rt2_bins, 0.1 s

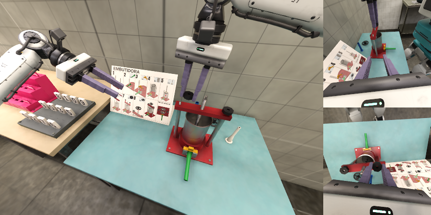R 464 -85 335, 0 7 -100, 48 88 6, 34. L 499 182 327, -7 -82 -57, -100 9 0, 45. Base. Camera 153 2 562, 73 2 -68, 3 -100 0

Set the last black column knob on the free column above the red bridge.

0 135 133 123 124 128 133 255 128 128 128 128 128 128 165 128 128 128
